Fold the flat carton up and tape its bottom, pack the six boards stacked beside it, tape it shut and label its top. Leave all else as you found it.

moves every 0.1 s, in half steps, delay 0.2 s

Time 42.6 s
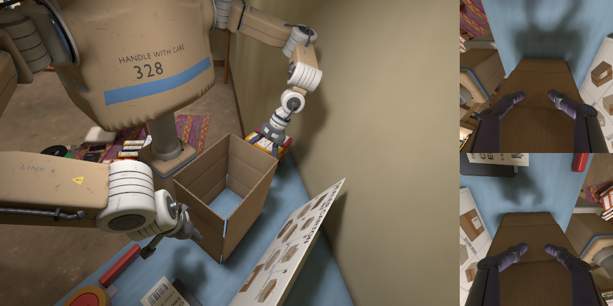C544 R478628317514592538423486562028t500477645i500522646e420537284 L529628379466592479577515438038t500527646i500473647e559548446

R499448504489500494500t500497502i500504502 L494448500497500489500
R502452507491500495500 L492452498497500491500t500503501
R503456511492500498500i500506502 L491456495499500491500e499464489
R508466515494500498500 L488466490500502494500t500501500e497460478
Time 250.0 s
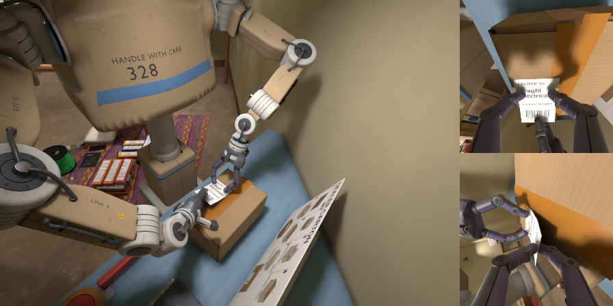C544 R486640347526555579470583452000t500495645i500506645e426556294 L499644363469588465575500434037t500527646i500474647e554555423

hold
hold
Rt500518490i500472483
Rt500506497i500490495
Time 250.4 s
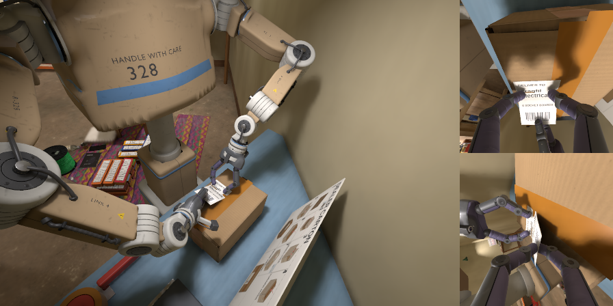C544 R486640347526555579470583452000t500495645i500506645e426556295 L498645363469588464575500434037t500527646i500474646e553556423

Rt500499500i500501500
Rt500497500i500503500
Rt500495500i500505500 Li500499500
Rt500481500i500518500
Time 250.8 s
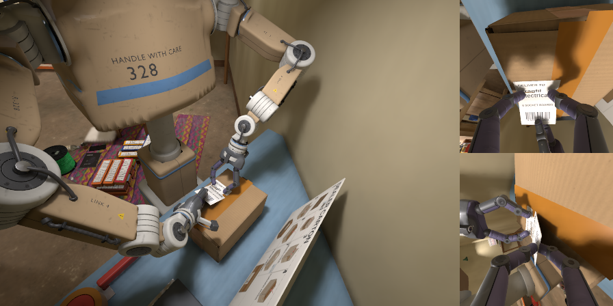C544 R486640347526555579470583452000t500494645i500506646e426556295 L498645362469588464575500434037t500527646i500474646e553556423

Rt500481501i500523500
Rt500486501i500522500 Lt500500501i500500501
Ri500516499 Lt500498500i500503500
Ri500514500 Lt500495499i500508499
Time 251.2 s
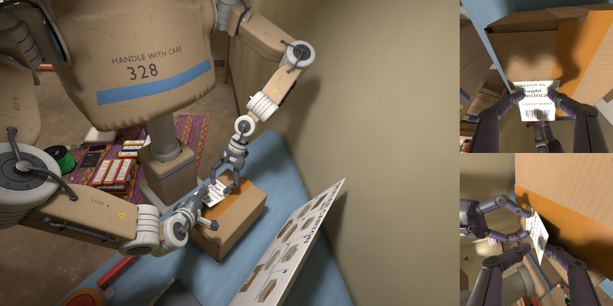C544 R486640347526555579470583452025t500479645i500520646e427557295 L498645362469588464575500434037t500527646i500473646e553556423

Ri500514500 Lt500494498i500509498
Ri500513501 Lt500495499i500507499
R493500496 Lt500499500i500502500
R493500496i500513502e494506500 Lt500501501i500498501
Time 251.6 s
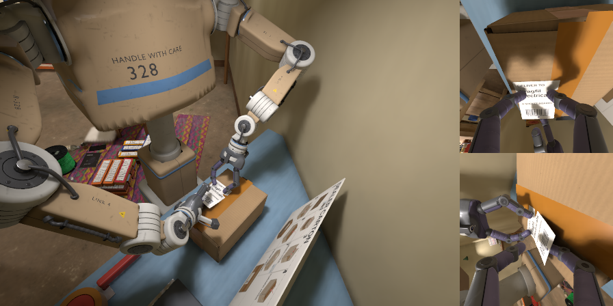C544 R486640348526555580470583452035t500474646i500525645e427556295 L499645362469588464575500434030t500524645i500478645e553556423

R493500496 Lt500502501i500497501
R493500496 Li500496501
R492500498i500510502
R492500498 Lt500502501i500496501
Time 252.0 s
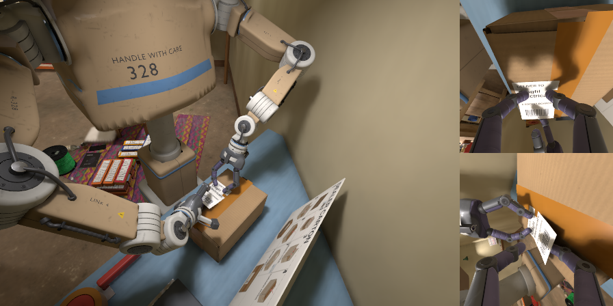C544 R486639347526555579470583452037t500474646i500528646e426557294 L499645362469588464575499434026t500523645i500480645e553556423

R492500498 Lt500503501i500496501
R492500498i500507501
Li500496501
Ri500505500
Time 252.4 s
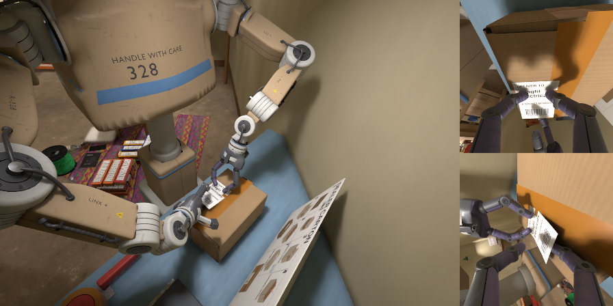C544 R486639347526555579470583452039t500474646i500530647e425556294 L499645362469588464575499434028t500523645i500479645e553556423

Ri500504500
Ri500503500
Ri500503500
Ri500502500
R494498498i500502500
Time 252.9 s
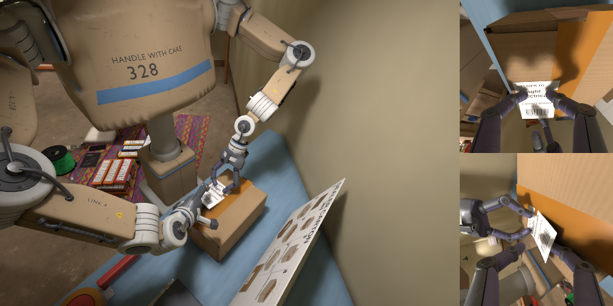C544 R486639347526555579470583452039t500474646i500529647e425556294 L499645362469588464575500434029t500524645i500478645e553556423

R493498496i500502500
R490496491i500501500
R487496488
R484494484i500499500
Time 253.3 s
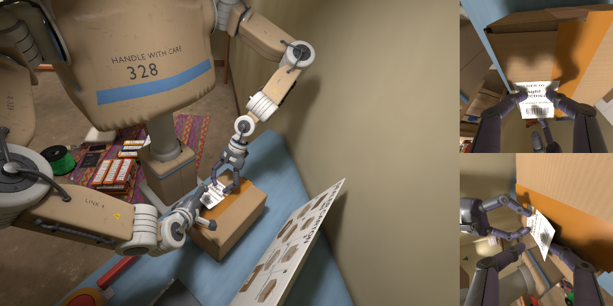C544 R485639346526555579470583452038t500474646i500529647e425556294 L499645362469588464575500434029t500524645i500478645e553556423

R482490484i500497500
R482488484500498500500
R482490484
R487492488
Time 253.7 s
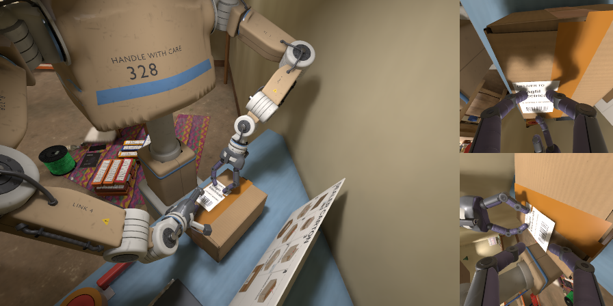C544 R482638343526555579470583452038t500474646i500529647e422554292 L499645362469588464575500434029t500524645i500478645e553556423

R491494495
R494496498
hold
hold
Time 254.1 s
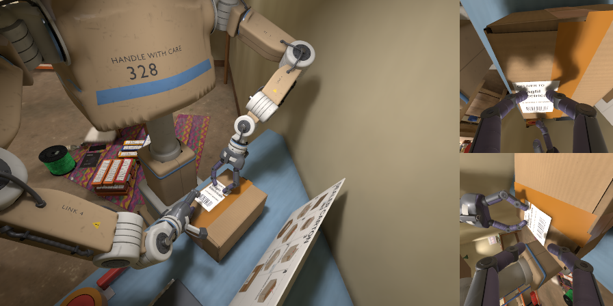C544 R479637340525555579470583452036t500474646i500527647e420553290 L499645362469588464575500434029t500524645i500478645e553556423

hold
R496492499t500488500i500511500 L497502501
R492486493501502498500 L494502498
R484480484503502497500 L489500494
R478474478506502496500t500496500 L485500489
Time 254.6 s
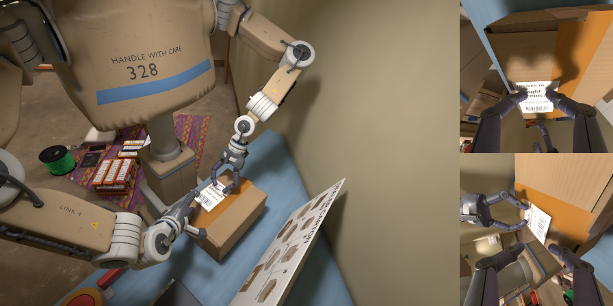C544 R479636339525555579470583452045t500469646i500530647e420552290 L499645362469588464575500434029t500524645i500478645e553556423

R473470473501504496500 L481500481
R471468472497510497500 L476500478i500498501
R468466469489518496500e427472479 L474500477
R468466469481524500500e413470483 L472500474
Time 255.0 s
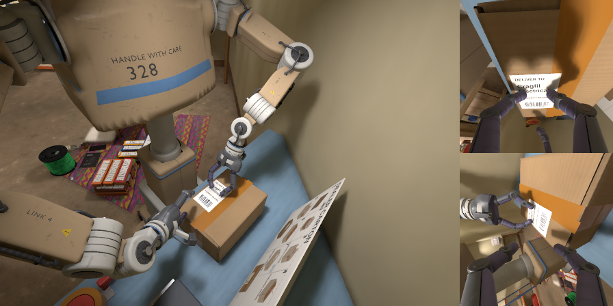C544 R474631333530554579471584454059t500462646i500537647e413549287 L495645359469588464575500434032t500525645i500476646e551556420

R465462472473528506500e414464487 L472500474
R463462478470528509500e420458495 L476500476
R463462486470526516500 L478500478
R466464495473524519500 L479502481
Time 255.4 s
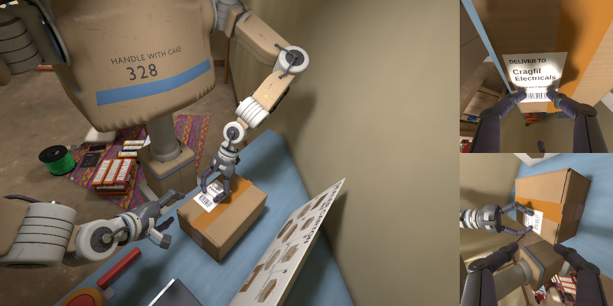C544 R467624326542566562461575447059t500462646i500537647e395542283 L490645353469588465575500434033t500525646i500476646e547557414

R475472500479518519500 L483502486
R483482501488510513500 L488502490
R491490501494504506500
R497496503497500503500 L497504501
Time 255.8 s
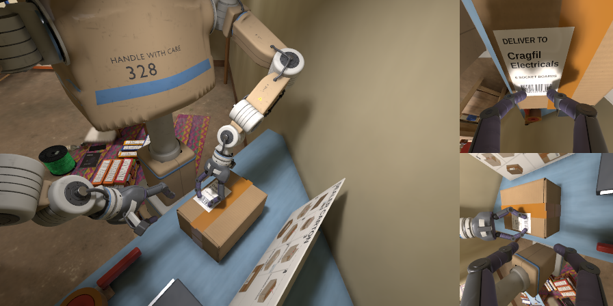C544 R460618324542580542444560443059t500462646i500537647e384533283 L486645348469588465575500434033t500525646i500476646e542558409

L497504501
hold
hold
hold
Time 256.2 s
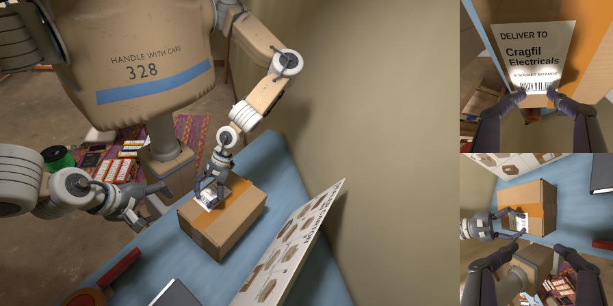C544 R460617323540582540442557442059t500462646i500537647e384532283 L486645348469588464575500434033t500525646i500476646e542558409

hold
R501498504
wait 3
L501496504t500503501i500497501
L502488507t500509501i500491501
L508472515t500515501i500484501
L514458523501500498500t500515500i500484500
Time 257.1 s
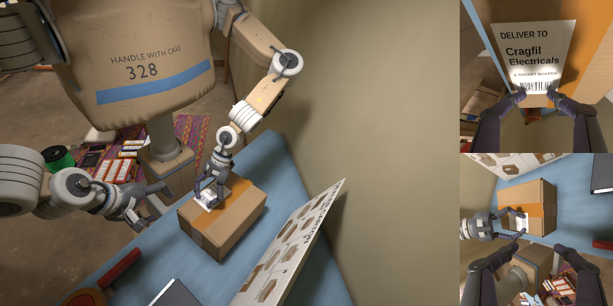C544 R460617324540582540442557442059t500462646i500537647e385532283 L486645348469588465575500434034t500526646i500475646e542558409

L521450538503500499500
L530448551503500497500
L539448563505500497500
L543450575506500496500e544450546
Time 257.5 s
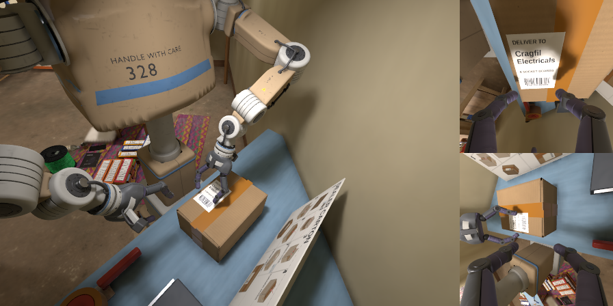C544 R460617324540582540442557442059t500462646i500537647e385532283 L489637352470589465575500434066t500542647i500459647e547553412

L546450580506502496500
L546452580508502496500
L546450580508500496500
L546452580508500494500
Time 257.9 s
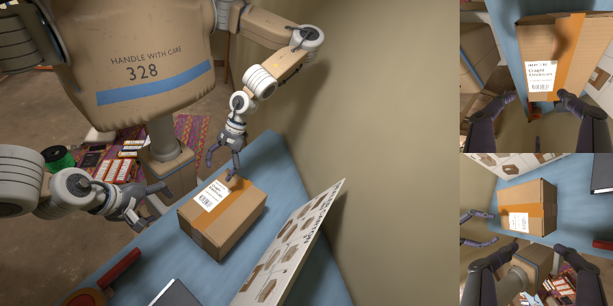C544 R460617324540582540442557442059t500462646i500537647e384532283 L498626367473591468575499434069t500543646i500457647e556543422

L541456574508500496500
L535462562506500496500
L525472546
L517480533504502499500e504474528
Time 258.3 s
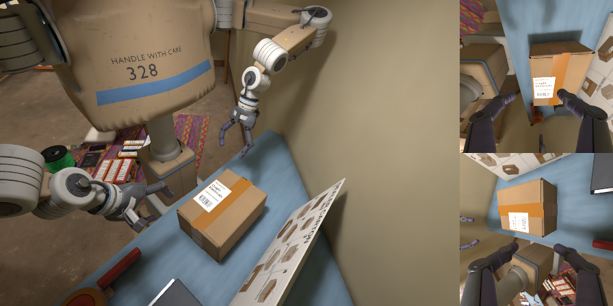C544 R460617324540582540442557442059t500462646i500537647e384532283 L508616384476593472576500434069t500543646i500457647e563533437

L508490515e501482511
R499498502 L501496504e498500499
Le499500497
hold
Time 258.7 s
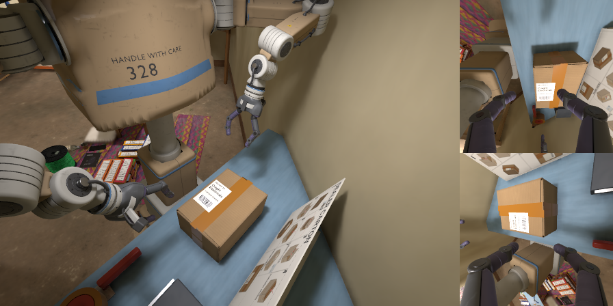C544 R460617324540582540442557442059t500462646i500537647e385532283 L512612391477594474575500434069t500543646i500457647e564528444

hold
hold
hold
hold
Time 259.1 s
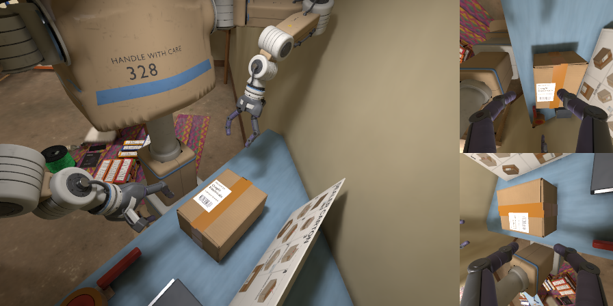C544 R460617324540582540442557442059t500462646i500537647e385532283 L512612391477594474575500434069t500543646i500457647e564528444

hold
hold
hold
hold
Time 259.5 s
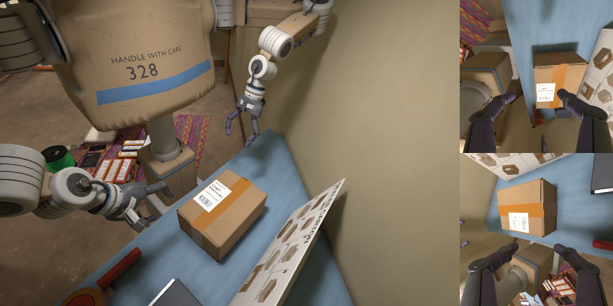C544 R460617324540582540442557442059t500462646i500537647e385532283 L512612391477594475575500434069t500543646i500457647e564528444

hold
hold
hold
hold
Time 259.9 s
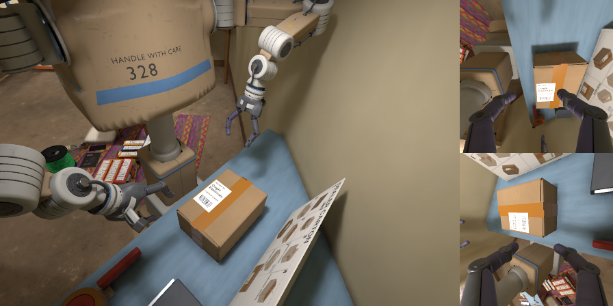C544 R460617324540582540442557442059t500462646i500537647e385532283 L512612391477594475575500434069t500543646i500457647e564528444

done
